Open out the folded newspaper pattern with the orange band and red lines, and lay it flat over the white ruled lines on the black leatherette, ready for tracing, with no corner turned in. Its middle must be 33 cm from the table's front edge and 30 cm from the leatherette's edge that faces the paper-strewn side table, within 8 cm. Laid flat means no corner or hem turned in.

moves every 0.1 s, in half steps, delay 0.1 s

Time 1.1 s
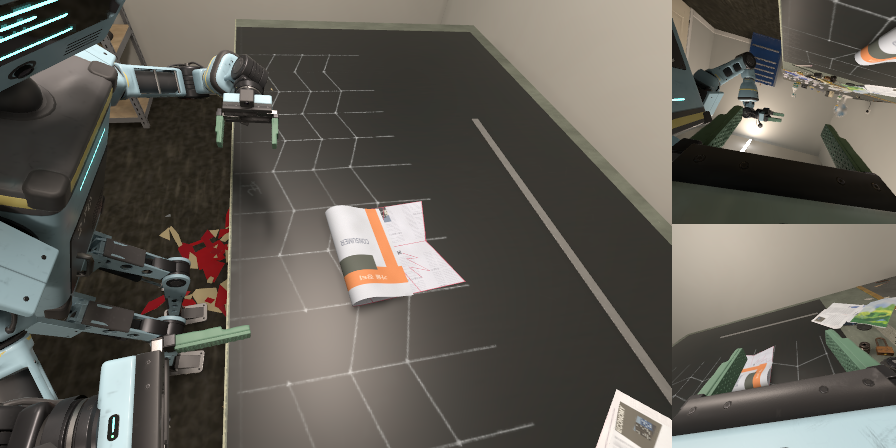C554 R490593262595515527526507404110e416658236 L462620389509524403599504510110e401641483

hold
L514508505500498497500
L533522510501496492500
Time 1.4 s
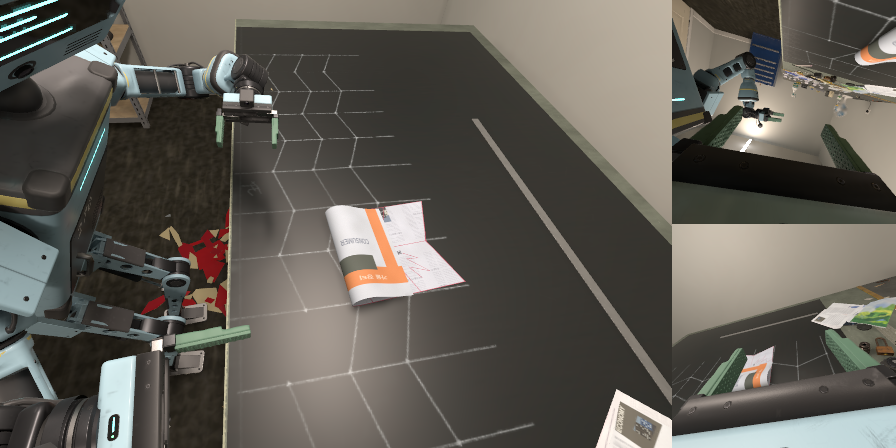C554 R490593262595515527526507404110e416658236 L463621390510524403599503511110e401642483

L547530514503498478500
L550532515505502458500
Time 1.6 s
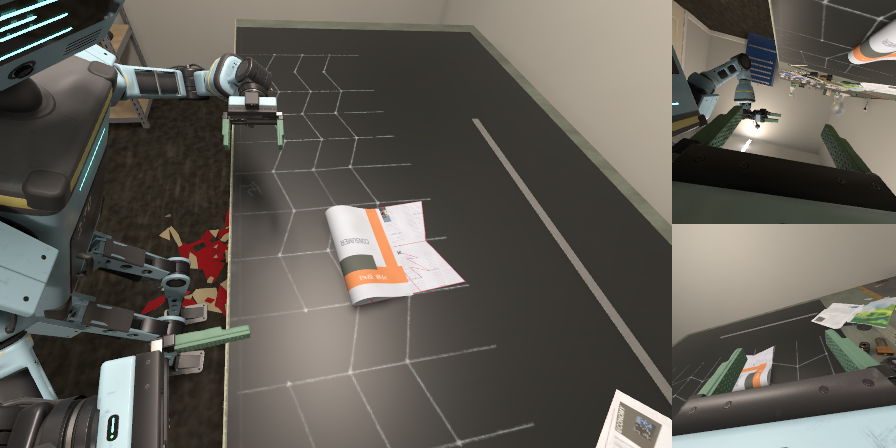C554 R490593262595515527526507404110e416658236 L468624391512524404599496511110e402643481

L550532515509504447500
L551534513511504443500
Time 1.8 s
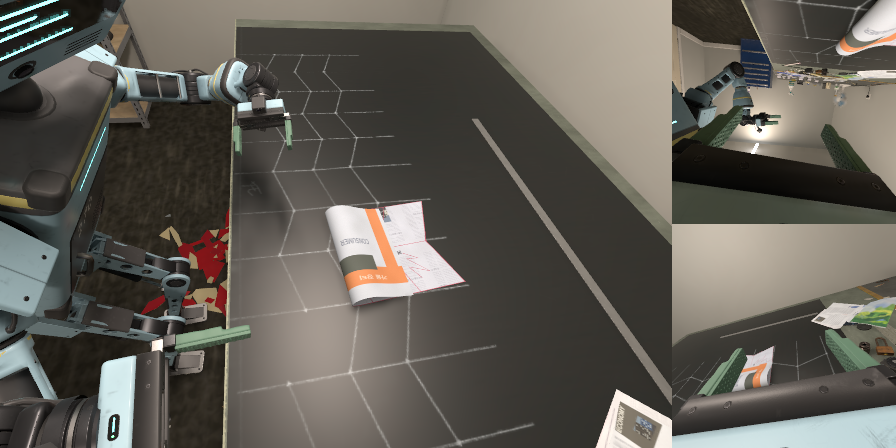C554 R490593262595515527526507404110e416658236 L473627393515524404597476509110e403646479

L551532516511504443500
L550534515512506445500
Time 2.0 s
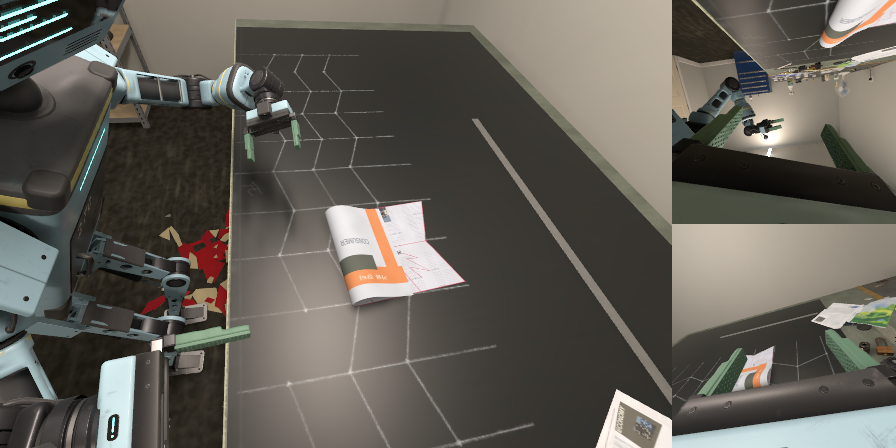C554 R490593262595515527526507404110e416658236 L479631394519524405589456506110e404649476

L550534515515506445500
L550532515518506445500
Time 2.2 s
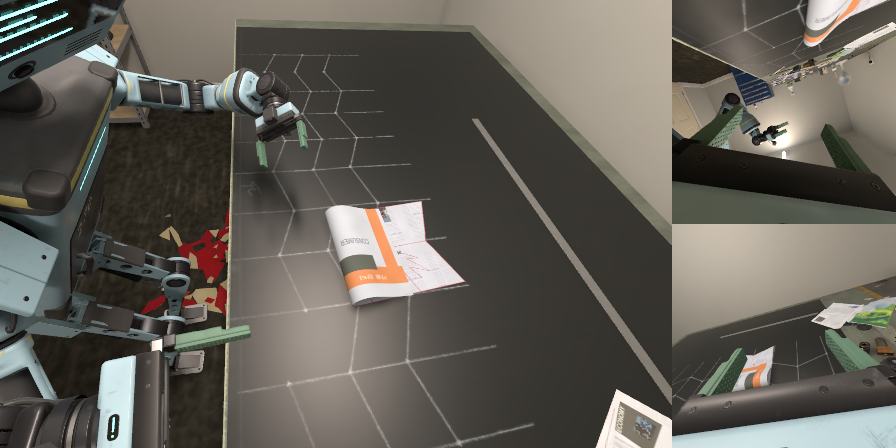C554 R490593262595515527526507404110e416658236 L484634396521525405578438501110e406651473

L550532515519506447500
L550532515519506447500
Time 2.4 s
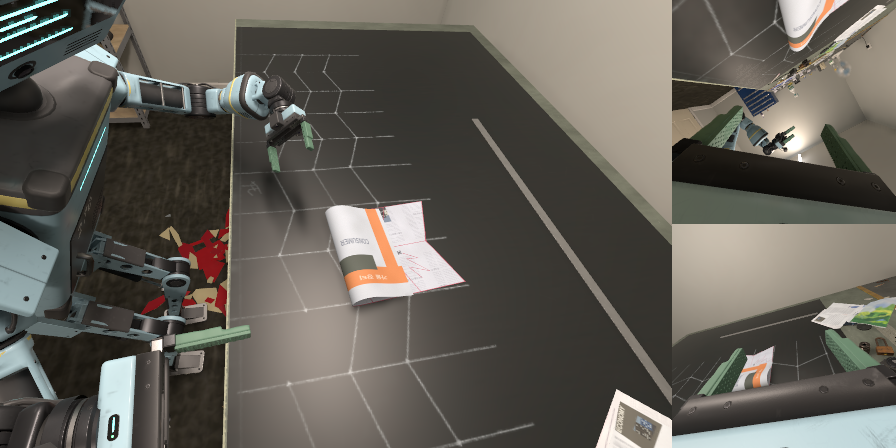C554 R490593262595515527526507404110e416658236 L489638398524527407565424495110e408652471

L550534515519508447500
L550534515521510446500
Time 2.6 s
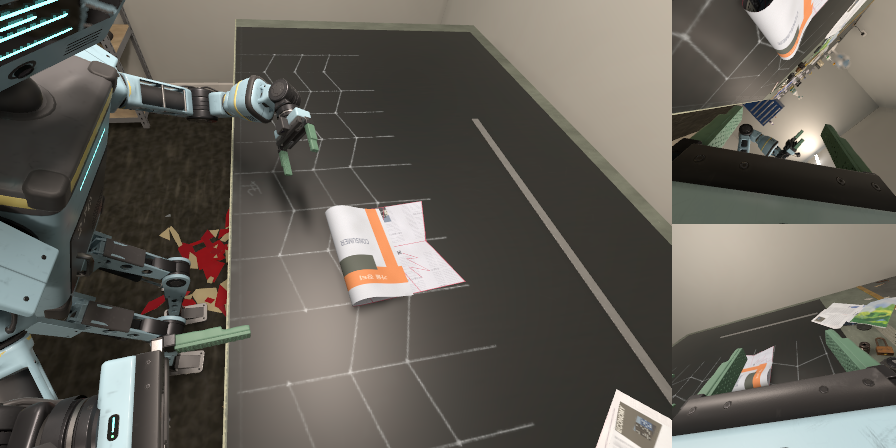C554 R490593262595515527526507404110e416658236 L495641399527528408548413488110e410653468

L551534513522510447500
L550536512523510449500
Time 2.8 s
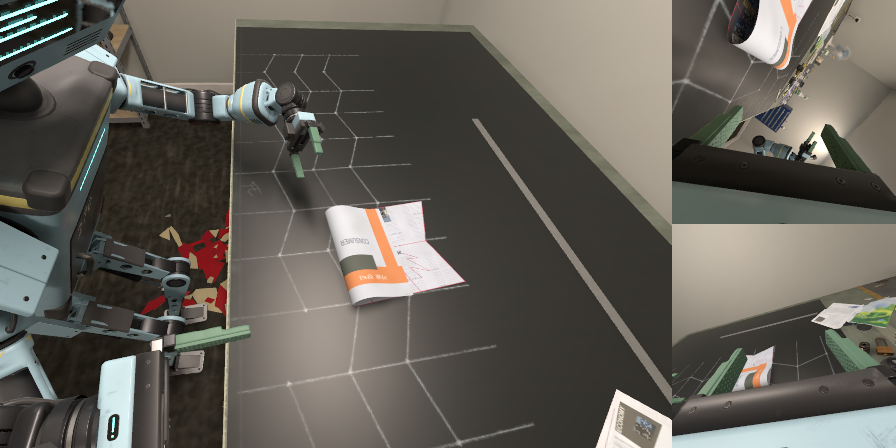C554 R490593262595515527526507404110e416658236 L500645401529530409529407479110e413653465

L550540509524510453500
L551542506522508457500
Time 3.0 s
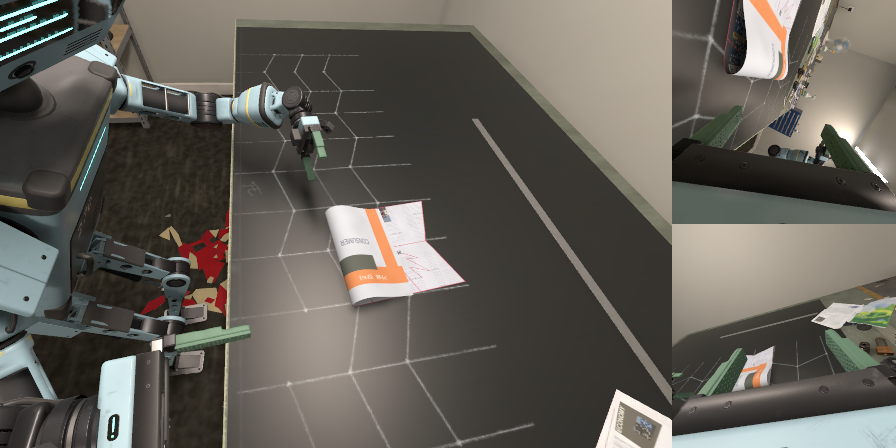C554 R490593262595515527526507404110e416658236 L506649402531532410511405470110e416653463

L550546502520506467500
L550548502517504476500
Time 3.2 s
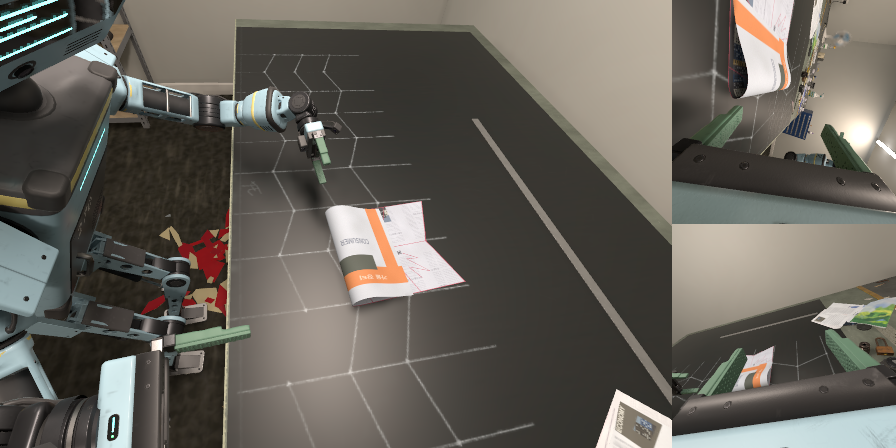C554 R490593262595515527526507404110e416658236 L511654402532534412498407463110e419653459

L548548500514500489500
L546548497509496498500
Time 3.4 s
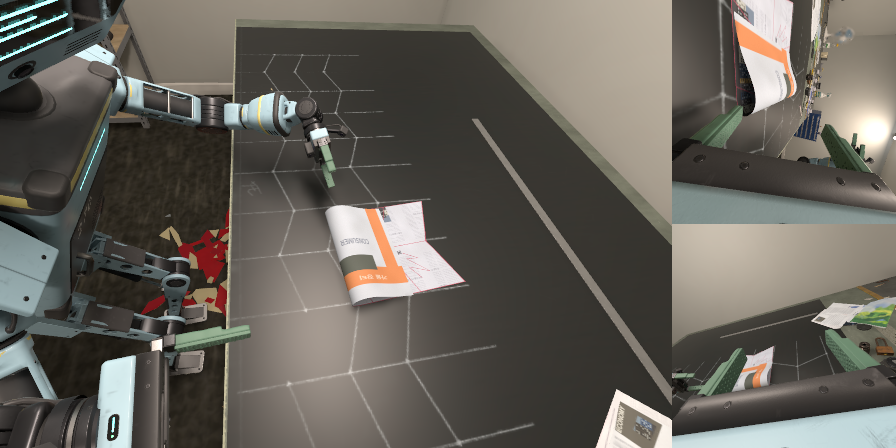C554 R490593262595515527526507404110e416658236 L516659402534537413493409459110e422651456

L532534495505496503500
L515516496
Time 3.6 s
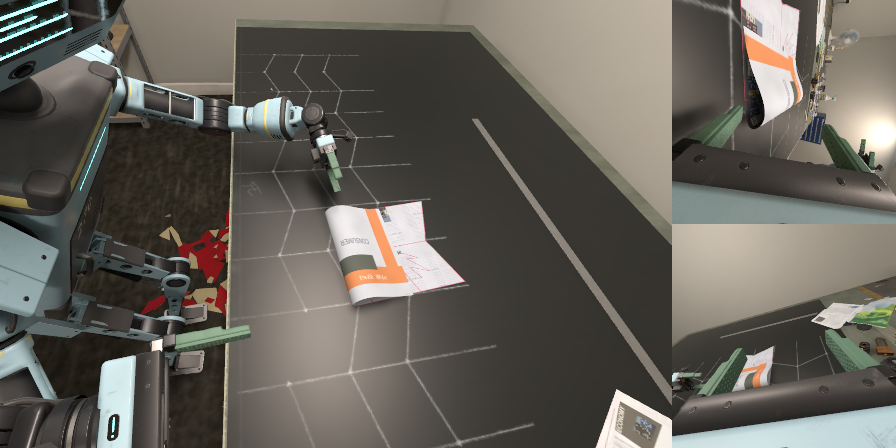C554 R490593262595515527526507404110e416658236 L520663401534539414495410457110e425650453

hold
hold
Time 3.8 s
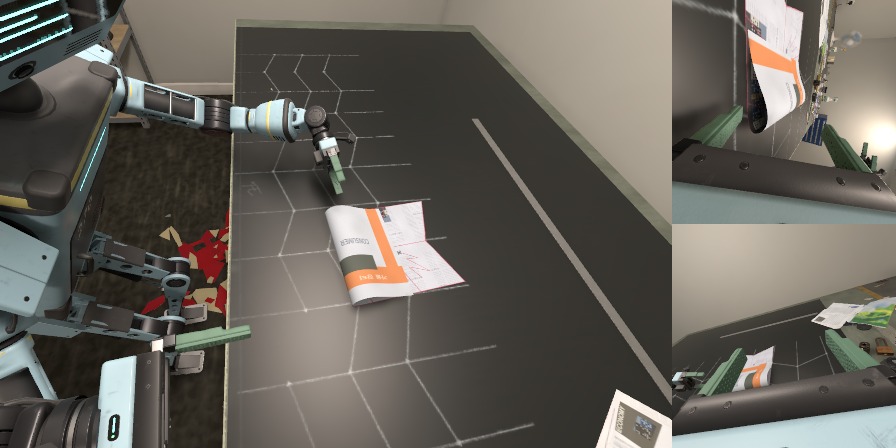C554 R490593262595515527526507404110e416658236 L521664401534539415495410457110e425650452

L500500497
L507504479e507496492
L514508459e514496479
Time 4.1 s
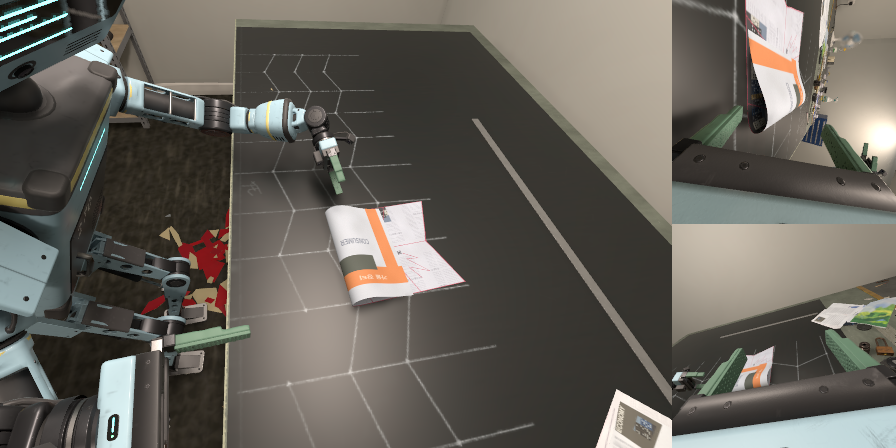C554 R490593262595515527526507404110e416658236 L521664401535539415495410457110e426650452

L519510450e519496470
L520508451
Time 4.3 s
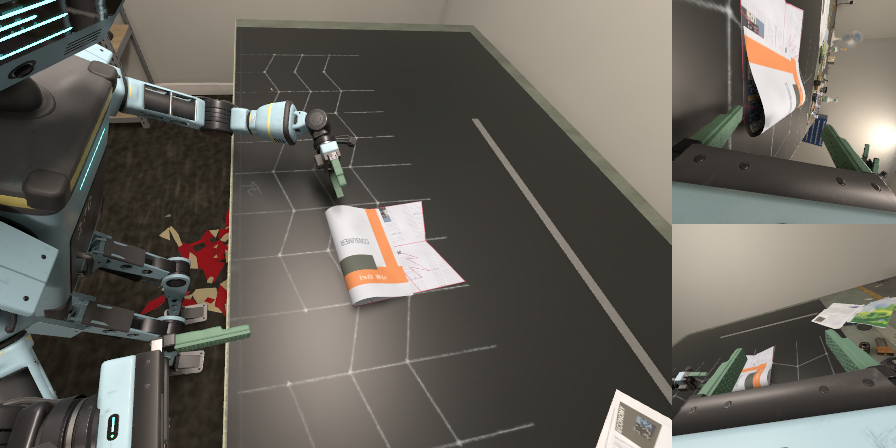C554 R490593262595515527526507404110e416658236 L523665395534539415495410457110e428649448

L524506456
L527504463
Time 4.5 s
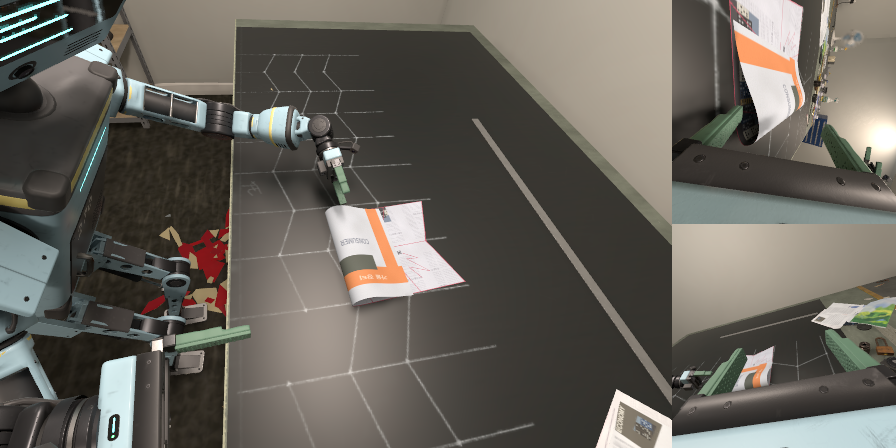C554 R490593262595515527526507404110e416658236 L525666390534539415495410457110e430648444

L528500468
L523500474
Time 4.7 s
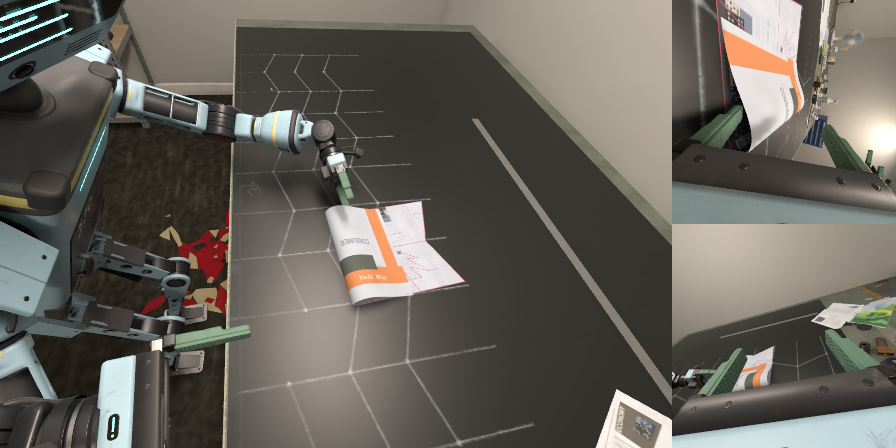C554 R490593262595515527526507404110e416658236 L528666386534539415495410457110e433646440

L515500486
hold
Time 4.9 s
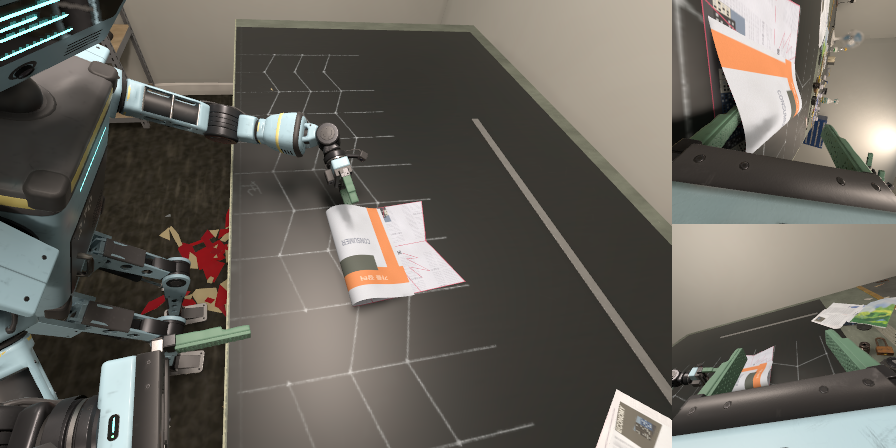C554 R490593262595515527526507404110e416658236 L530666384534539415495410457110e435644438

hold
L500498500500500500460
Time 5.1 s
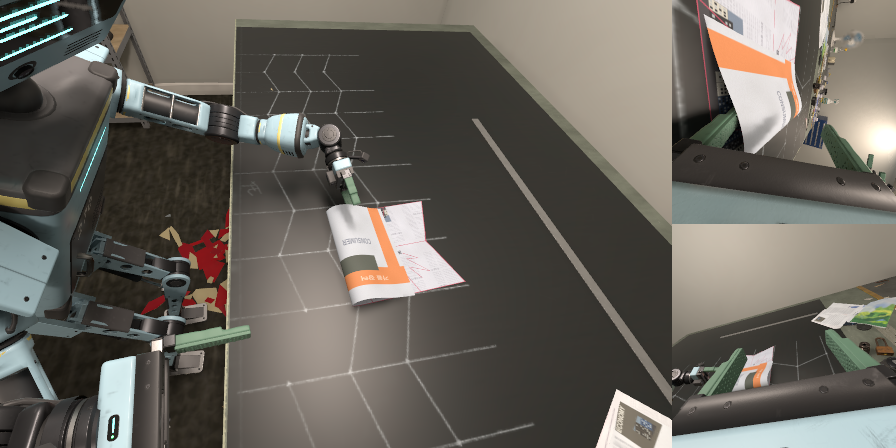C554 R490593262595515527526507404110e416658236 L531666384534539415495410457110e435644438

L500500500500500500460
L500500500500500500460
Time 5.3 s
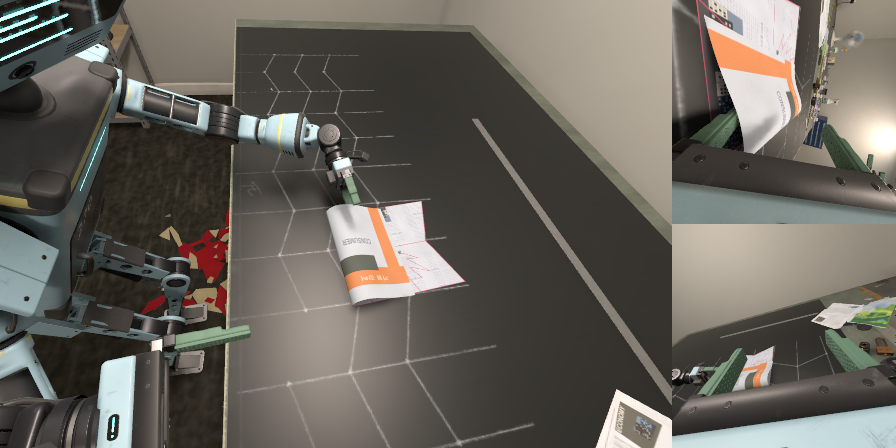C554 R490593262595515527526507404110e416658236 L531666384534539415495410457096e435644438

L500500500500500500460
L500500500500500500460
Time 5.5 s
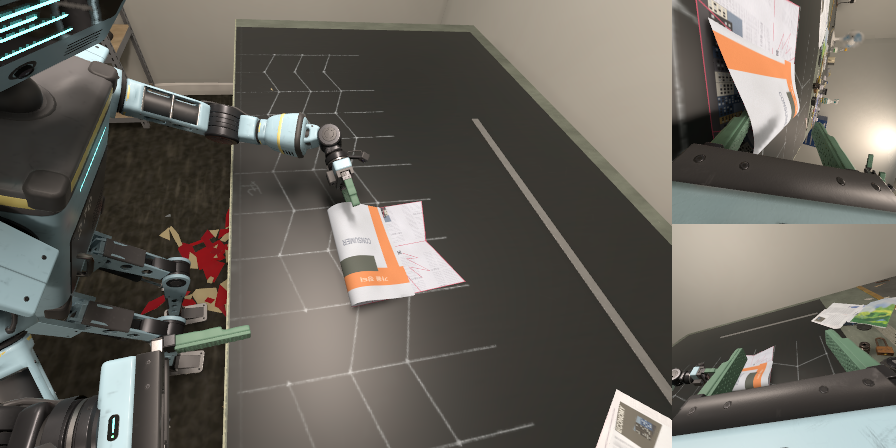C554 R490593262595515527526507404110e416658236 L531666384534539415495410457067e435644438

L500500500500500500460
L500500500500500500460
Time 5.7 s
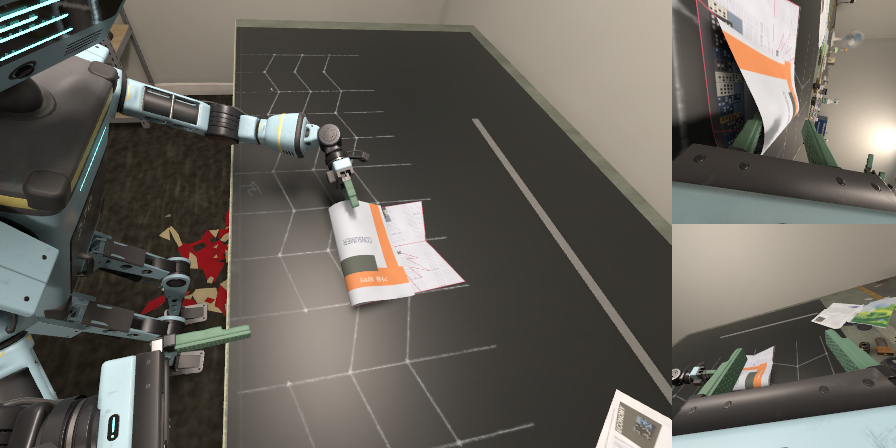C554 R490593262595515527526507404110e416658236 L531666384534539415495410457038e435644438

L500500500500500500469
hold
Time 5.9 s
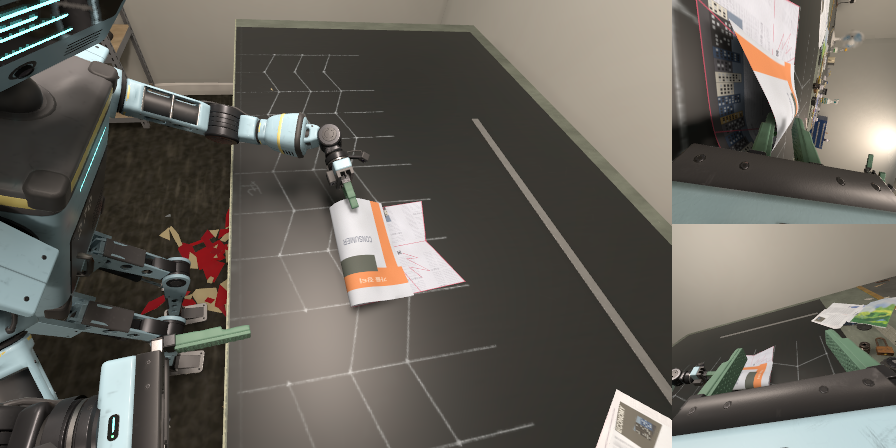C554 R490593262595515527526507404110e416658236 L531666384534539415495410457010e435644438

hold
hold
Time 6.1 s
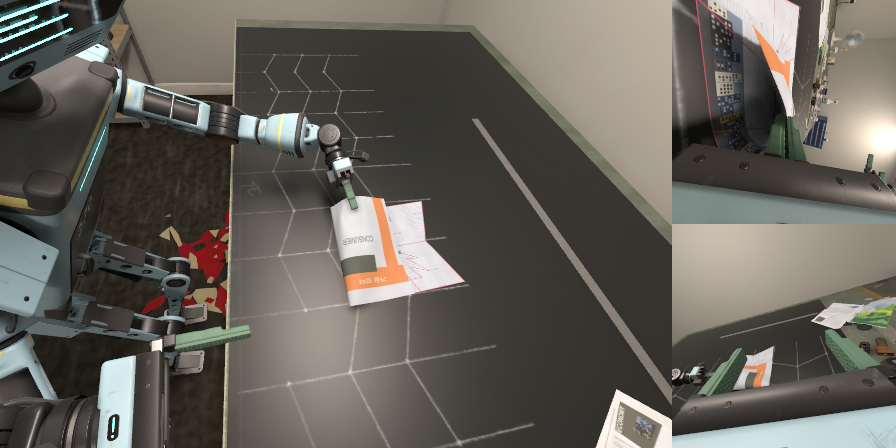C554 R490593262595515527526507404110e416658236 L531666384534539415495410457002e435644438

hold
hold
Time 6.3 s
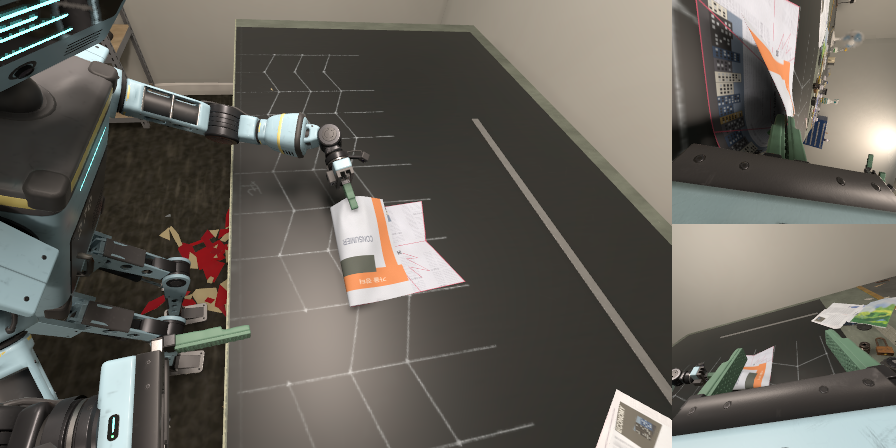C554 R490593262595515527526507404110e416658236 L531666384534539415495410457002e435644438

hold
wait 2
L494488499503506485500
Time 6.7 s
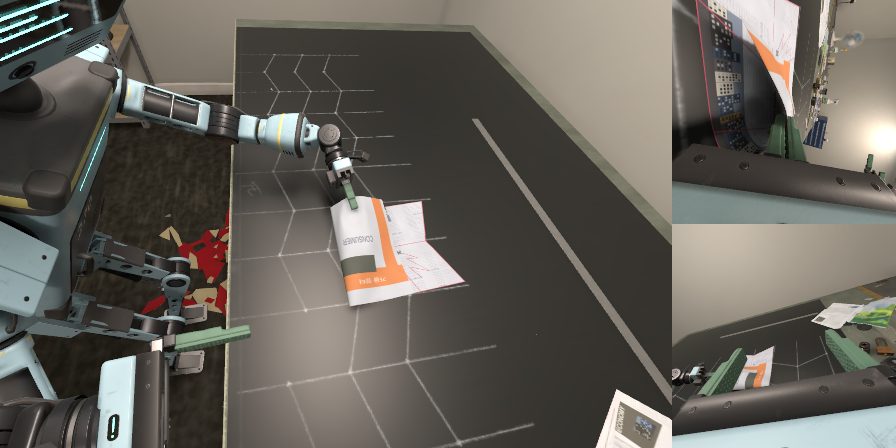C554 R490593262595515527526507404110e416658236 L531666384534539415495410457002e435644438

L489478496505514471500
L486472495506516465500
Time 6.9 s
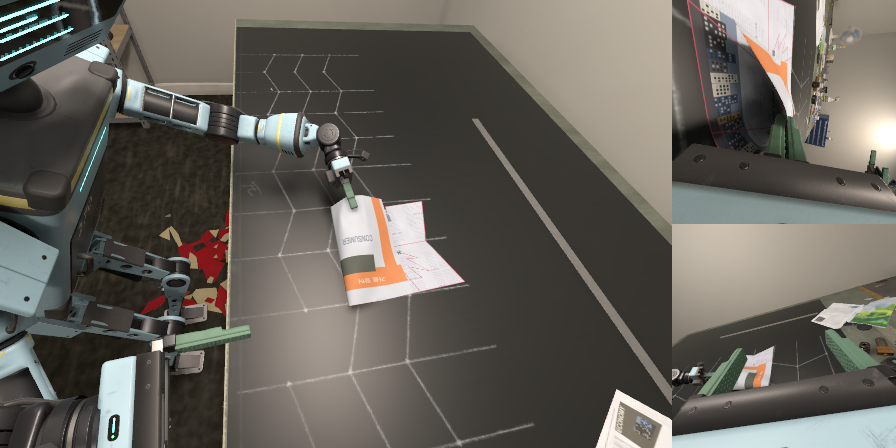C554 R490593262595515527526507404110e416658236 L529664383534537414484412456002e434646439

L485472494506516465500
L483474495507518464500
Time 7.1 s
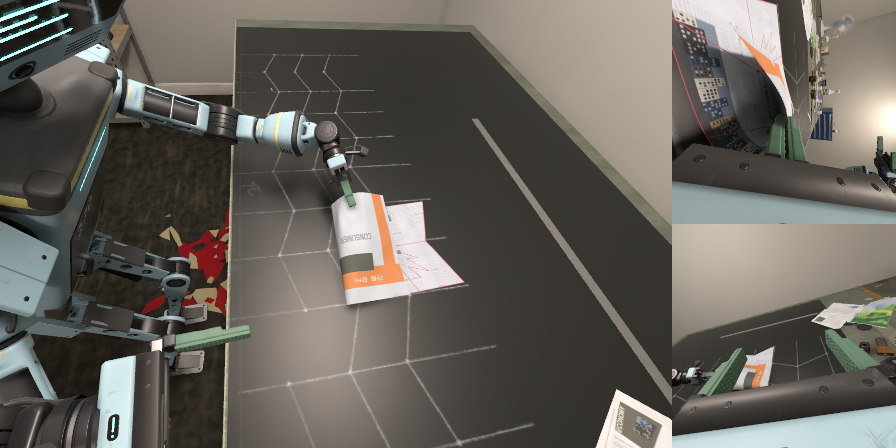C554 R490593262595515527526507404110e416658236 L527660383534534412466417455002e433647440

L483476495507518464500
L483478495506518465500
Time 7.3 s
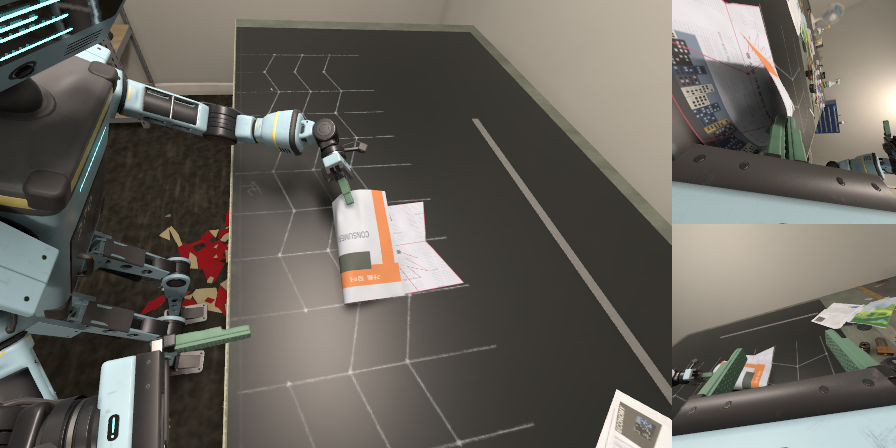C554 R490593262595515527526507404110e416658236 L526658383533533411456422455002e432648441

L481480495506518465500
L479482493506518465500
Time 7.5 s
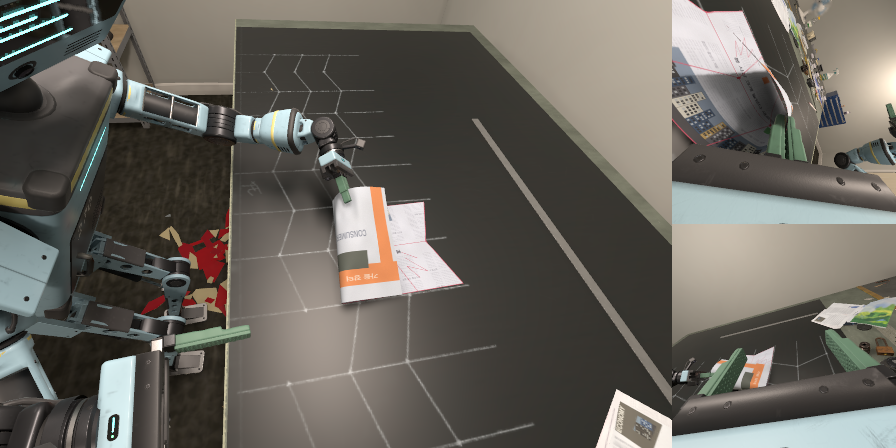C554 R490593262595515527526507404110e416658236 L524656382531530410443430457002e431649441

L478484494506516465500
L477486493506516465500e490506513
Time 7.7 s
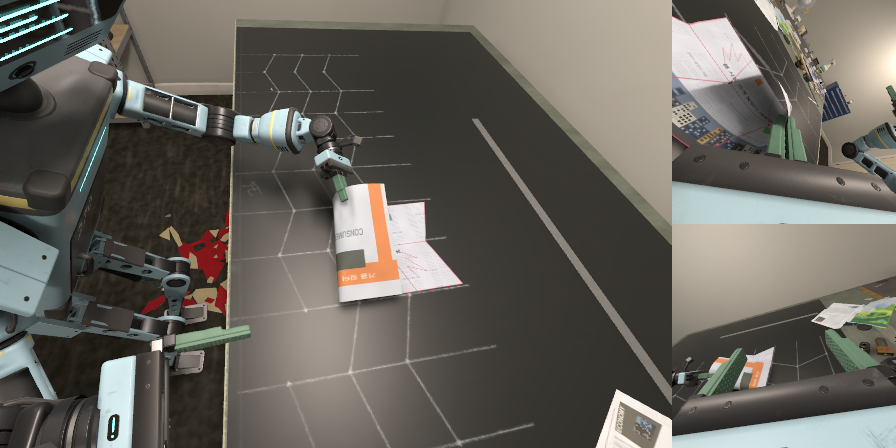C554 R490593262595515527526507404110e416658236 L522654381529528409432439459002e430650442

L475486494507518467500e491504512
L475486494508518465500
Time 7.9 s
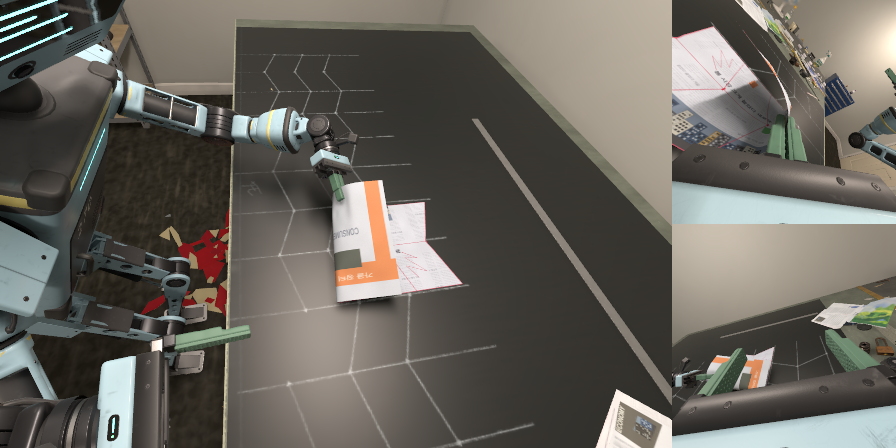C554 R490593262595515527526507404110e416658236 L519652381527527408422450463002e429650443

L477490493507518464500
L477494493506518465500
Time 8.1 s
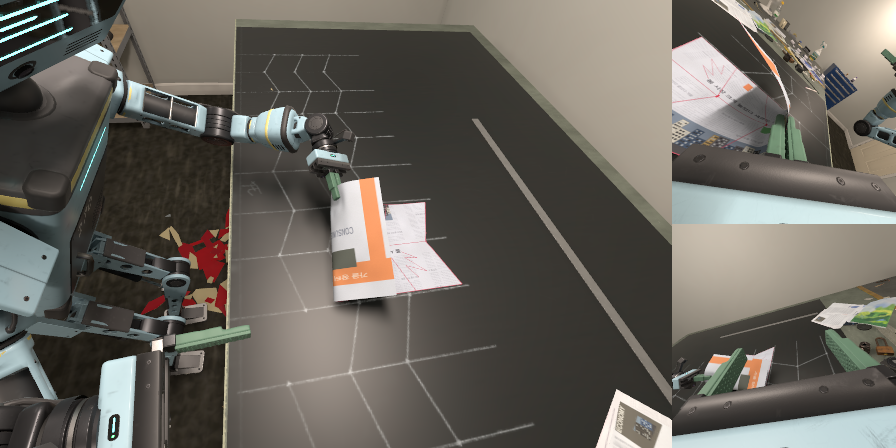C554 R490593262595515527526507404110e416658236 L517651380525526407414462466002e428652444

L474498493507518467500
L474500493508518465500
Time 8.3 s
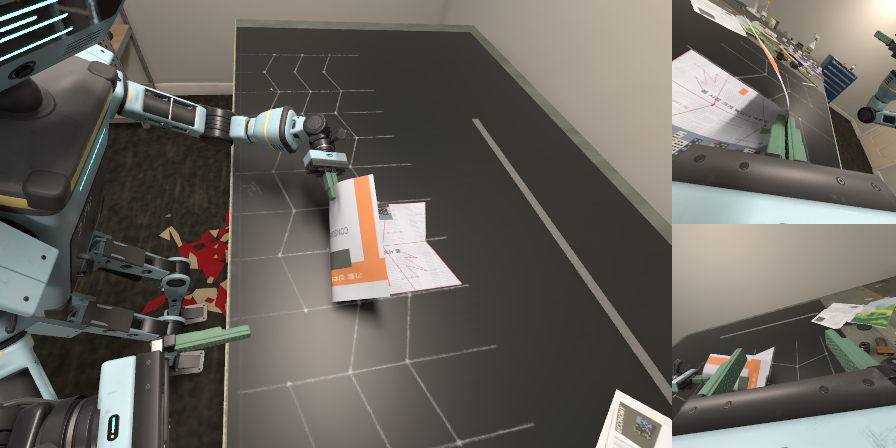C554 R490593262595515527526507404110e416658236 L514651379522525406408474472002e427653444

L475502494508518465500
L475508494510518467500
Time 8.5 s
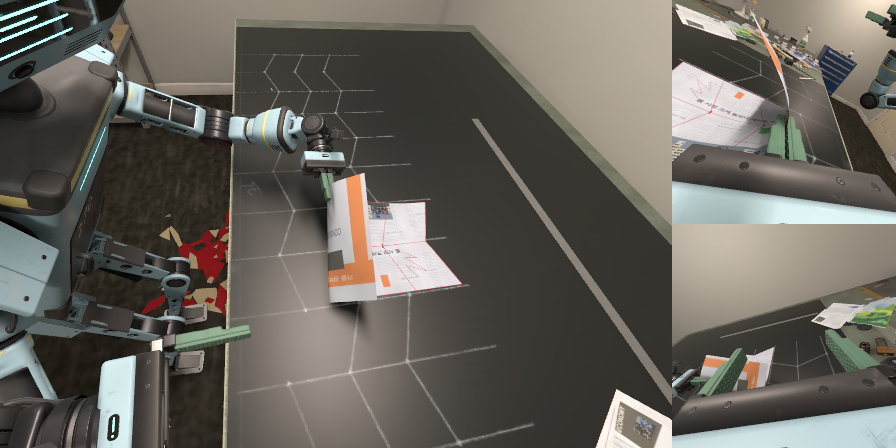C554 R490593262595515527526507404110e416658236 L511651379519526405404487477002e427654444

L475510494510518467500
L475512494510518467500
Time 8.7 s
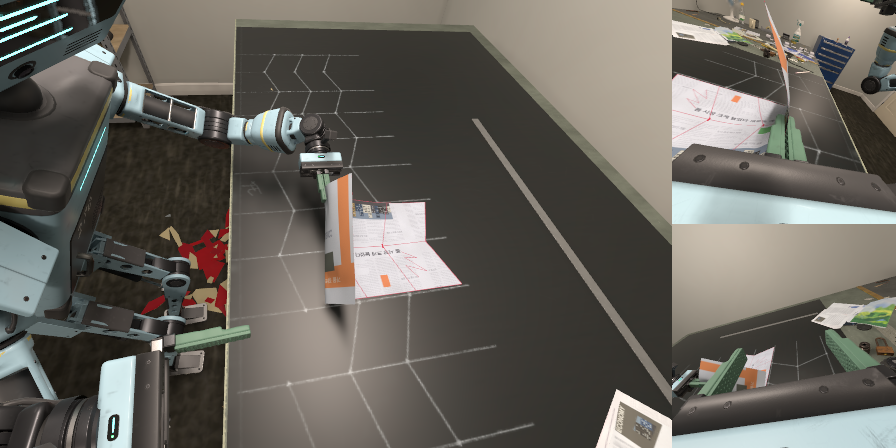C554 R490593262595515527526507404110e416658236 L508652378516527405401500483002e426655444

L476512496510516467500
L475514494511518466500
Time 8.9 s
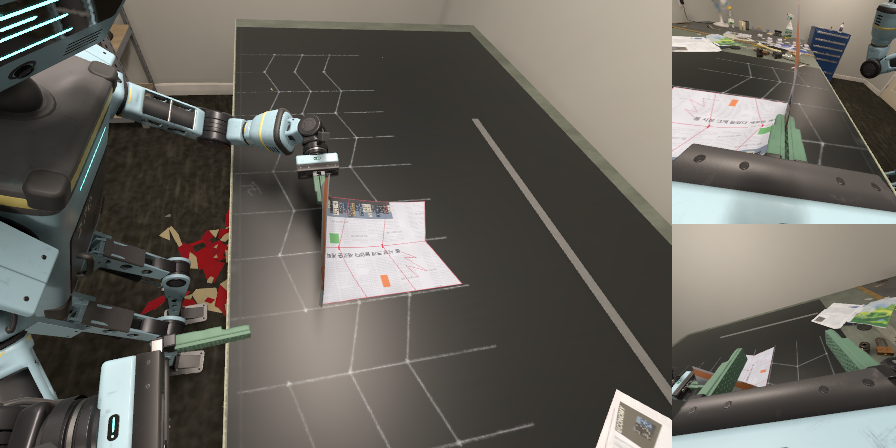C554 R490593262595515527526507404110e416658236 L505654377513529405402516491002e425656445

L477516493511518466500
L477518493510518467500
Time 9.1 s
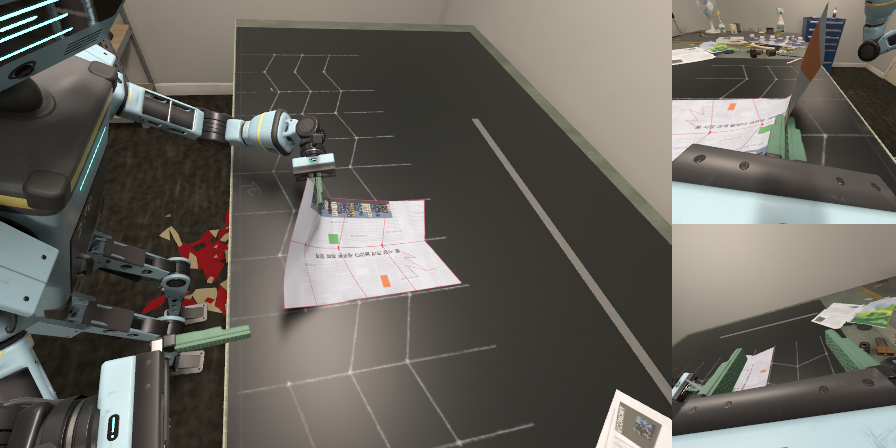C554 R490593262595515527526507404110e416658236 L503655377511531406403526497002e424656445

L476520496510518467500
L476522496511520466500e492504509
